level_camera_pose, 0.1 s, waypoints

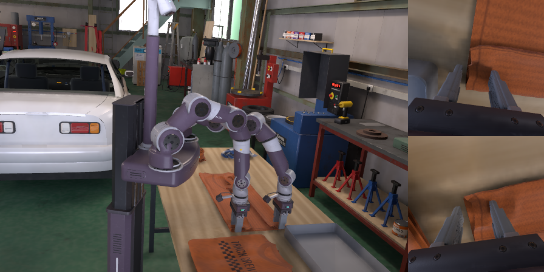R 198 810 1486, -2 100 8, -23 -8 97, 47. L 395 807 1533, -1 100 5, -23 -6 97, 47. Base. Camera 1654, 2 27 96, 100 -7 0
R550702621498600508477492597047 L599702633499600505477494597047 B500500500

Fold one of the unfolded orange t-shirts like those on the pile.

R550704622498600508477492597047 L599704633499600506477494597047
